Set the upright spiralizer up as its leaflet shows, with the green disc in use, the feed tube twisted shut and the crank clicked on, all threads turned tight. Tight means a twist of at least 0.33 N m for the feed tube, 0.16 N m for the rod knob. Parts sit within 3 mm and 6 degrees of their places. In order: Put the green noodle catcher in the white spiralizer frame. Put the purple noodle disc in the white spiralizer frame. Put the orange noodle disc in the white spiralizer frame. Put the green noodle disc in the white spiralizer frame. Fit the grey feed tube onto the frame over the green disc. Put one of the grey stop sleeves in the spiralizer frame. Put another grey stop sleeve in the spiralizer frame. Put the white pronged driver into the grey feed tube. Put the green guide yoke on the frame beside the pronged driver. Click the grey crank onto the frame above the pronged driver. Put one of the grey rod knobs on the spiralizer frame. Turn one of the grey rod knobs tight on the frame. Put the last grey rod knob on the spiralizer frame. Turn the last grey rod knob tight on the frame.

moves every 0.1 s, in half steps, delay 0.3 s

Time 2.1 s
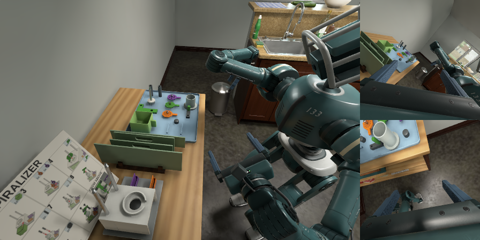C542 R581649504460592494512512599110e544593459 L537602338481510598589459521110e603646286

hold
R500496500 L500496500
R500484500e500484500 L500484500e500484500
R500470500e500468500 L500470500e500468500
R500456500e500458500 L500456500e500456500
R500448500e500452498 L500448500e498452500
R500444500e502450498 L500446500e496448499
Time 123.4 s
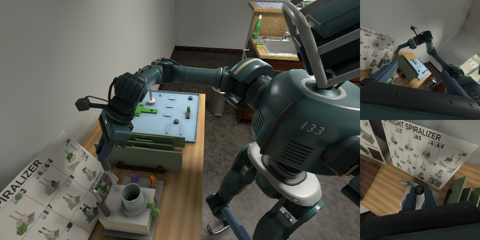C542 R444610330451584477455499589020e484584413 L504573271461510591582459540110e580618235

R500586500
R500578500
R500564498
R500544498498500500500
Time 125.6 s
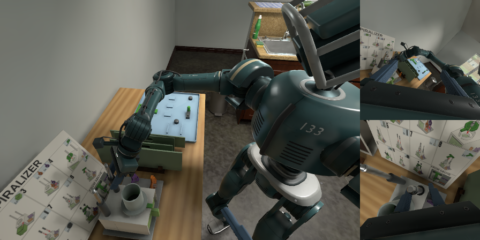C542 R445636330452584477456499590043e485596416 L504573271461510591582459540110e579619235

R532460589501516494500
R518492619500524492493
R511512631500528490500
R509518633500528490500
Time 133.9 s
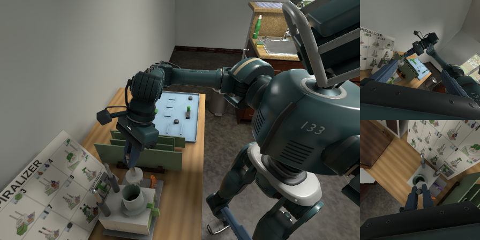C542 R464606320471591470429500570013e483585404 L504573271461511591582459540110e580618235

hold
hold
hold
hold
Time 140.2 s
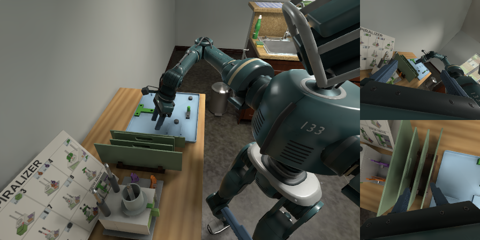C542 R473638404464593489473501596052e537578472 L504573271461510591582459540110e580618235

R474524630500524502500
R466536625500524502500
R463548618500524502500
R460556608500520502500
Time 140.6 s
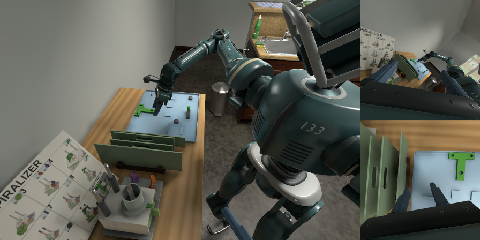C542 R468643436461592497493500600052e551573475 L504573271461510591582459540110e580618235

R461558596499518502500e477516499
R465554578500516502500e471522499
R471546558500512502500
R476534539500508502500
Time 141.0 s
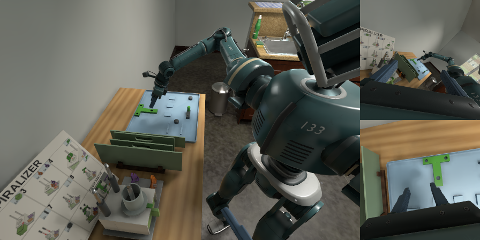C542 R462653457460592503507500600052e549573474 L504573271461510591582459540110e580618235

R485524524
R493512512
hold
hold
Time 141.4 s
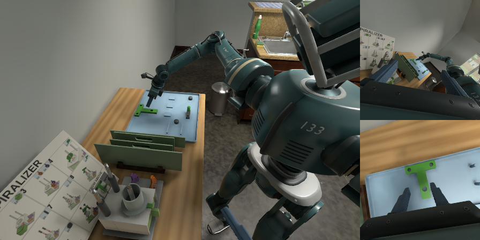C542 R457662469459591506515501599052e544576474 L504573271461511591582459540110e580618235

hold
hold
hold
hold
R492518500
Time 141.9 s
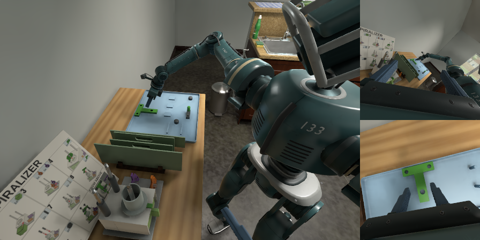C542 R456663470459591506515500599052e544576474 L504573271461510591582459540110e580618235

R484540502
R478554503
R476554504
R480544503
R486532501
R494516501
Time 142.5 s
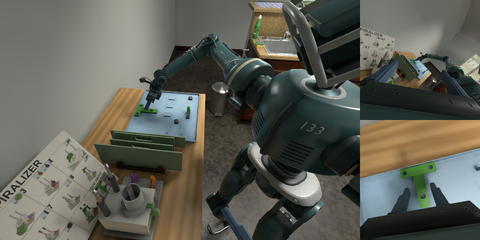C542 R453671471459591506515500599052e536580472 L504573271461511591582459540110e580618235

hold
R500500502500500500460
R500500502500500500460
R500500500500500500460
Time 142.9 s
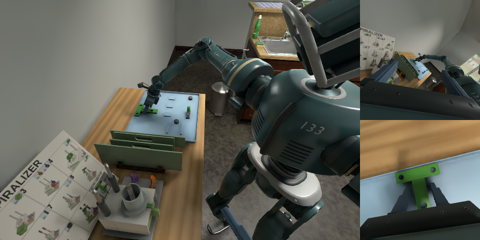C542 R450677471459591506515500599052e532582471 L504573271461510591582459540110e580618235

R500500500500500500460
R500500500
hold
hold
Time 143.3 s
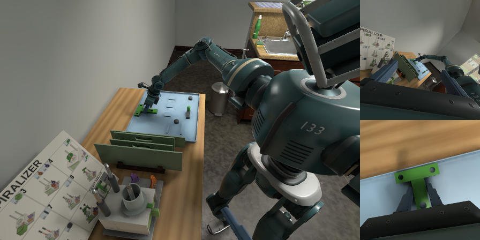C542 R450677471459591506515500599032e532582471 L504573271461511591582459540110e580618235

hold
R500480500
R500456500
R499426494
R500408484
R500392465e542486511
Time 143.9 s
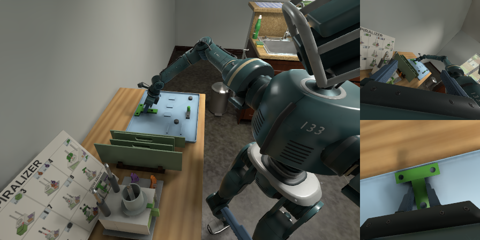C542 R450674471459591506515500599031e534580472 L504573271461511591582459540110e580618235

R500384451500498500500e535492508
R501382444
R500384440
R500386432
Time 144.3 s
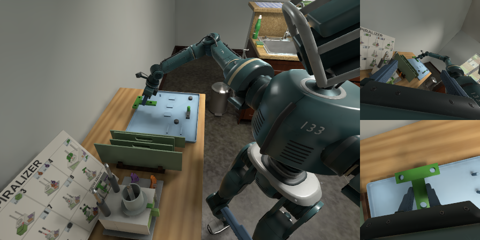C542 R450654466459591506515500599031e542577474 L504573271461510591582459540110e580618235

R500392424500500500500
R499402412
R499414402
R500432389
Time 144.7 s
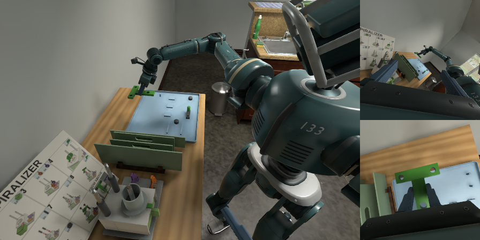C542 R450629452459591506515500599031e542577474 L504573271461510591582459540110e580618235

R500448381
R499460377502498500500
R499470375
R498480371500500500500e399524432 Le500498500
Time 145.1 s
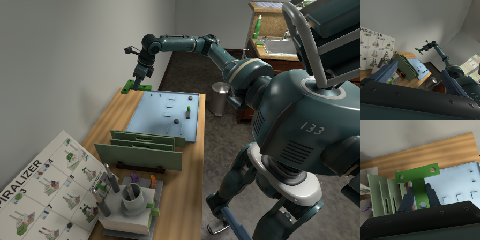C542 R450612430459591506515501599031e528581469 L504573271461511591582459540110e580618235

R497488369
R497492369
R499500369
R499504369e430494404
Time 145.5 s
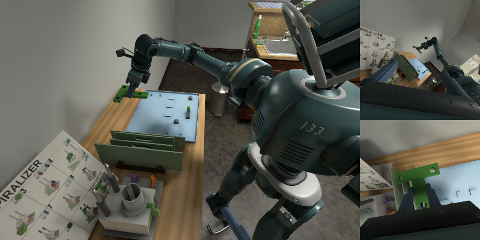C542 R449607403459591506515500599031e507586455 L504573271461511591582459540110e580618235

R499504367e443468407 Le501498498
R499504369e452456405 Le503500497
R501506368e461458398
R499504367e467466391
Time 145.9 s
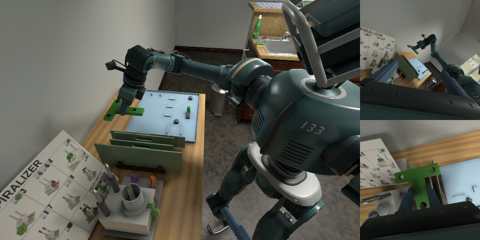C542 R448607375459591506515500599031e491585434 L504573271461511591582459540110e580618235

R499502369e475480387
R501498374e485484384
R501498383e495490392
R499502402498500499500e501496409
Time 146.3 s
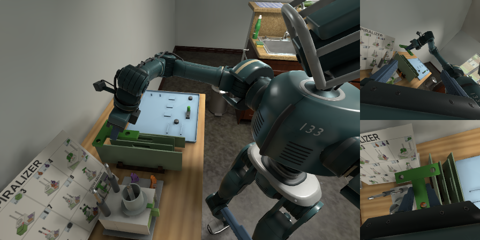C542 R448607346459591507515500599031e484577410 L504573271461511591582459540110e580618235

R498512424e504502433
R498522457e503506462
R498526484
R500516498
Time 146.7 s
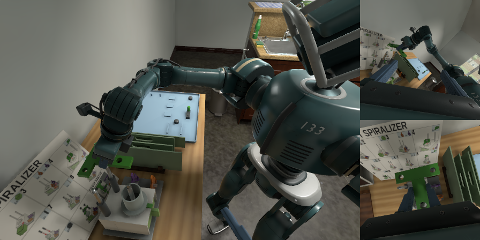C542 R448607323459591507515500599031e484576390 L504573271461510591582459540110e580618235

hold
R500500500
hold
hold
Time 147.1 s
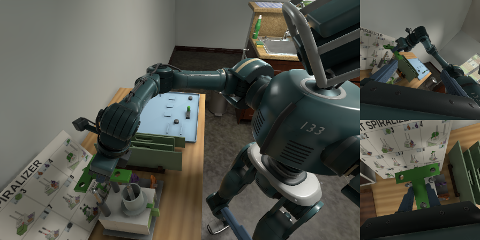C542 R448611320459591506515500599031e484577388 L504573271461511591582459540110e580618235

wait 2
R512500499
R522502499500500502500
R524504498
R522506497
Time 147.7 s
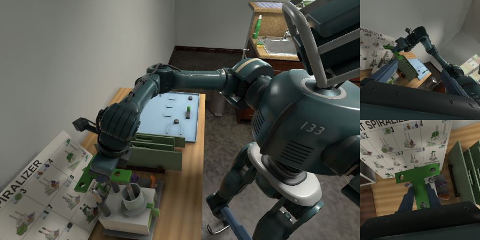C542 R448612319459591506515500599031e484577388 L504573271461510591582459540110e580618235

R514510497
R506514499
R502516500
R500514500
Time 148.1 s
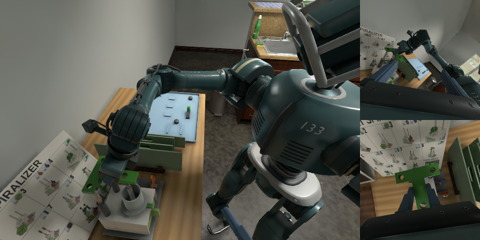C542 R453613319458591506515500599031e484578388 L504573271461510591582459540110e580618235

hold
hold
hold
R500502500
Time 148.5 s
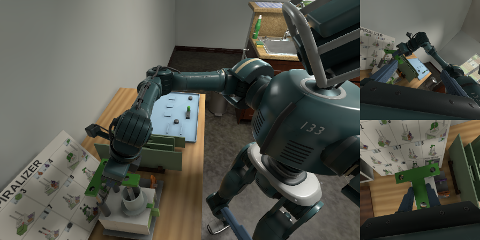C542 R453616319458591506515500599031e483580389 L504573271461510591582459540110e580618235

R500506500
R500510500
R500512500
R500512500498502500500
R500510500
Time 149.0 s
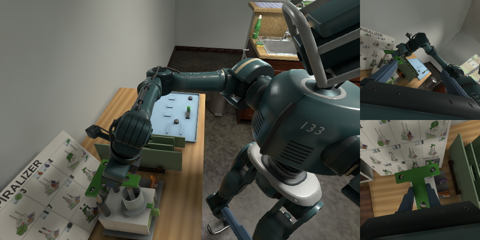C542 R453617319458591506515500599031e483580389 L504573271461511591582459540110e580618235

R500510500
R500512500
R500512500
R500512500
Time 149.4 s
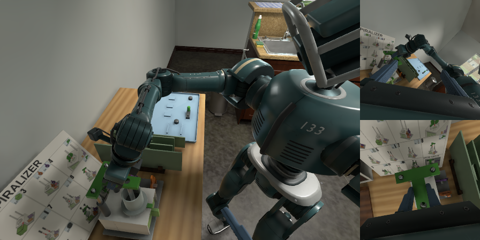C542 R453619319458591506516501599031e483582389 L504573271461511591582459540110e580618235

R500510500
R500510500
R500512500
R500512500
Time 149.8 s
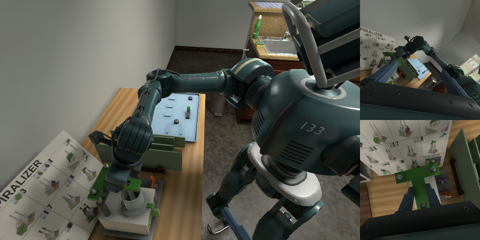C542 R453622319458591506516501599031e483583389 L504573271461511591582459540110e580618235

R500512500
R500512500
R500512500
R500510500
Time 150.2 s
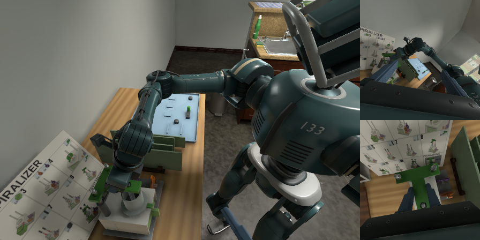C542 R453625319458591506516501599031e483584390 L504573271461511591582459540110e580618235

R500510500
R500510500
R500512502
R500512502
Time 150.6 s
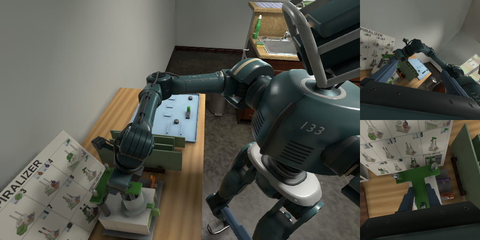C542 R453627319458591506516501599031e483586390 L504573271461511591582459540110e580618235

R500512500
R500510500500498500500
R500510500
R500512500
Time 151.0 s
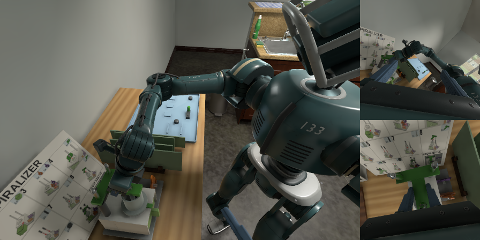C542 R453630319458591506516501599031e483587390 L504573271461511591582459540110e580618235

R502512500
R502512500
R500508500
hold
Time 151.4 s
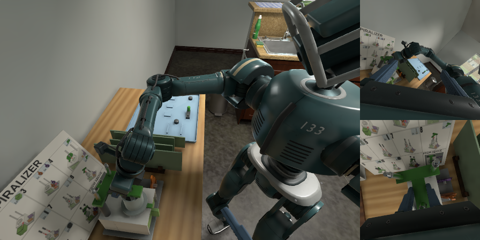C542 R453632319458591505515501599031e483588390 L504573271461511591582459540110e580618235

hold
R500500500
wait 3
R500500500500500500521
hold
hold
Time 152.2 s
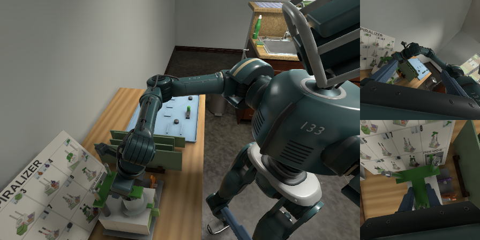C542 R453633319458591505515501599031e483588390 L504573271461510591582459540110e580618235

hold
hold
hold
R508484500
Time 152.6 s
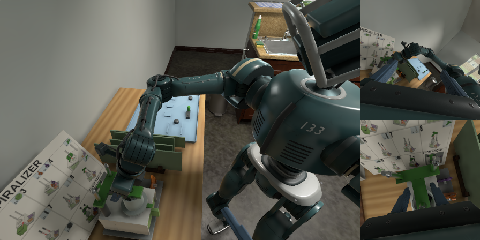C542 R453633319458591505515501599052e483588390 L504573271461510591582459540110e580618235

R518462500
R534430496
R548410503500502500500e501444498
R556430538498514499500e501436529
R558468581494526493500e502438576
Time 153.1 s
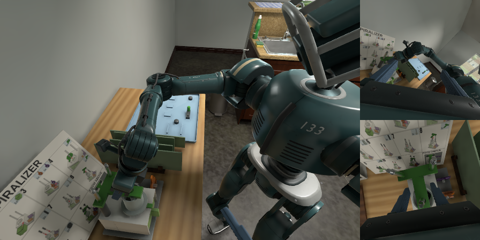C542 R457625319458591505515501599052e483585390 L504573271461511591582459540110e580618235

R553510611491534490500e504466602
R548536622489538490490e508500611
R544550623491540490500
R543550626491542490500
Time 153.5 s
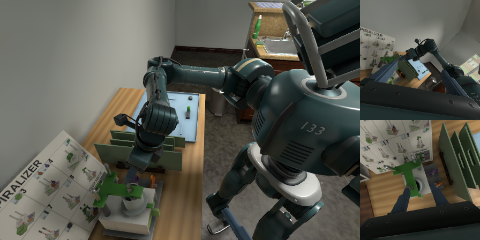C542 R469616332461592507530505595052e484573402 L504573271461510591582459540110e580618235

R541550626491542490500
R539550626493542489500
R533550628496544491500
R527550627496544491500
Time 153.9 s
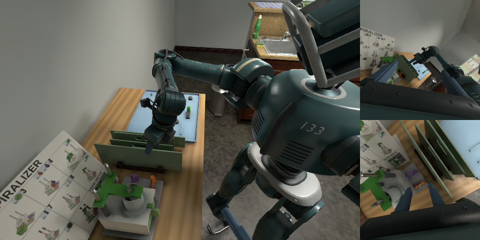C542 R478626358470595510557510582042e488579427 L504573271461510591582459540110e580618235

R523552628496544491500
R520550627496544493500
R524548626496542493500
R530546624498542492500
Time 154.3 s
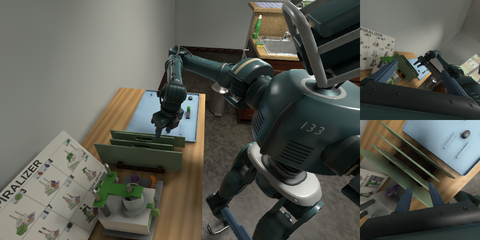C542 R484636385479597514580509560042e504585452 L504573271461510591582459540110e580618235

R536544623499540494500
R540542622501538496500e630492553 Le500500500
R547540620501538496500e631492539
R552540615501538496500e628488527
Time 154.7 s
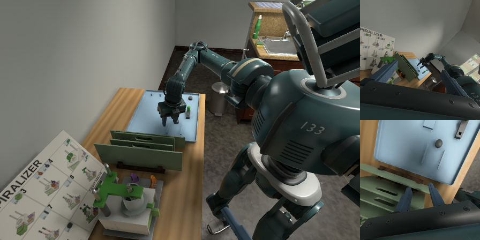C542 R491647412489598516594506532042e530584470 L504573271461510591582459540110e580618235

R557540608503536495500e612484512
R559538599503536495500
R555534581503530497500
R546526563501524498500
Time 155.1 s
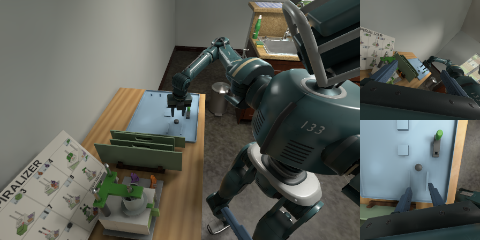C542 R502655437497598519600502506042e557582476 L504573271461510591582459540110e580618235

R533518543501518498500e540496495
R524512529501512498500
R512506514
R503502503500502500500
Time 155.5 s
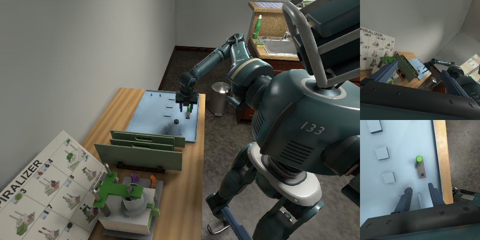C542 R513661451503598520599500487042e571578475 L504573271461510591582459540110e580618235

hold
hold
hold
hold
hold
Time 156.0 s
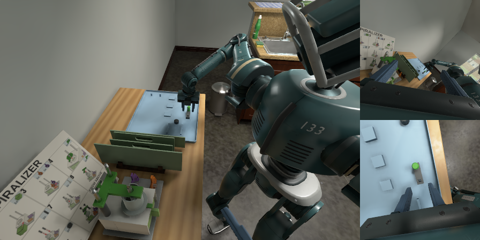C542 R514662453503598520599500484042e572578475 L504573271461510591582459540110e580618235

R501520504500498502500
R500540508501498504500
R500554510
R500554510500498502500e484512504
R500546510e488516503
R499532506e490510502
R500516502
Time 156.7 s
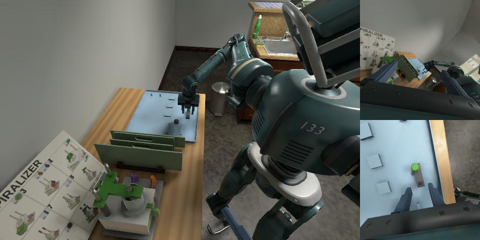C542 R514672455501598521599502486042e569580475 L504573271461511591582459540110e580618235

hold
R500500500
R500500500500500500460
R500500500500500500460
